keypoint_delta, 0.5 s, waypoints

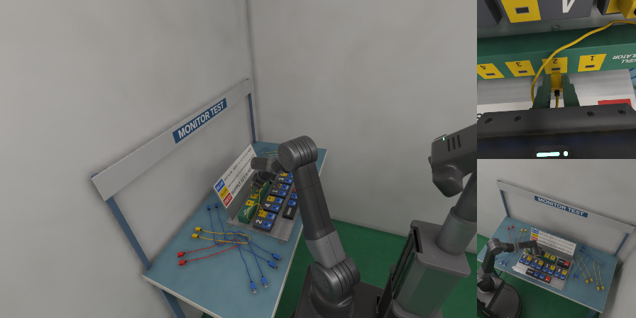R -21 825 975, -44 87 22, -45 0 -89, 17. Base. Camera 920, -7 52 85, 99 13 0

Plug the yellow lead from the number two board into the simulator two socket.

R499511500493499486508499516 B500500500
